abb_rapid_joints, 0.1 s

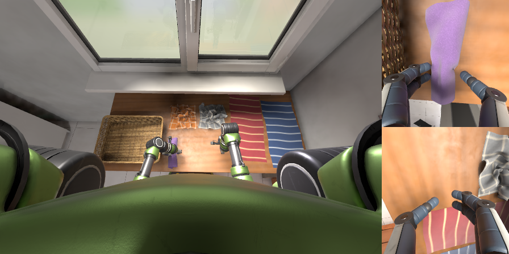R joints -5 -17 99 2 -110 5, 319 -200 101, 21 0 -98, 98 0 21, 24, tips 0 -21 146, 12 20 147, -12 20 147. L joints -7 -21 89 43 -69 80, 278 126 40, -1 0 -100, -1 -100 0, 57, tips 0 37 145, 12 -36 146, -12 -36 146. Torso joints 798. Base. Head 0 69. Camera 87 0 1027, 36 0 -93, 0 -100 0
T_ROB_R: MoveAbsJ [-4.8,-16.8,98.8,2.2,-109.5,5.0], vmax, fine, tool0;
T_ROB_R: g_MoveTo 24.4;
T_ROB_R: Set_thumb [0.0,-21.5,146.0];
T_ROB_R: Set_index [11.5,20.3,147.0];
T_ROB_R: Set_middle [-11.5,19.7,146.7];
T_ROB_L: MoveAbsJ [-7.1,-21.5,89.5,42.9,-69.3,80.4], vmax, fine, tool0;
T_ROB_L: g_MoveTo 56.5;
T_ROB_L: Set_thumb [0.0,37.4,145.4];
T_ROB_L: Set_index [11.5,-36.1,146.4];
T_ROB_L: Set_middle [-11.5,-36.3,146.5];
Set_torso [797.6];
Set_base [0.0,0.0,0.0];
Set_head [0.0,68.7];

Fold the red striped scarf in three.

T_ROB_R: g_MoveTo 24.8;
T_ROB_R: Set_thumb [0.0,-21.3,146.0];
T_ROB_R: Set_index [11.5,20.2,147.0];
T_ROB_R: Set_middle [-11.5,19.7,146.4];
T_ROB_L: MoveAbsJ [-7.9,-22.5,94.4,41.9,-72.6,82.9], vmax, fine, tool0;
T_ROB_L: g_MoveTo 56.4;
T_ROB_L: Set_thumb [0.0,37.2,145.4];
T_ROB_L: Set_index [11.5,-36.4,146.4];
T_ROB_L: Set_middle [-11.5,-36.7,146.5];
Set_base [0.1,0.0,0.0];
